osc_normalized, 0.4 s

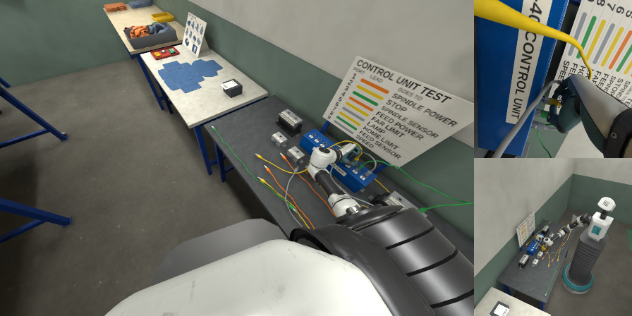R 269 -693 116, -62 -70 -35, 71 -69 13, 2, tips 15 34 106, 18 58 108, 7 45 62, -10 44 56, -22 42 51. Base. Head -18 55. Camera 58 -27 730, 54 -18 -82, -32 -95 0

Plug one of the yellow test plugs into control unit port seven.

[0.008, 0.001, 0.038, -0.004, -0.005, 0.002, 1.00, 0.005, 0.038, -0.032, 0.006, -0.026, -0.032, 0.000, 0.000, 0.000, 0.000, 0.000, 0.000, 0.000, 0.000, 0.000, 0.000, 0.000, 0.000, 0.000, 0.000]
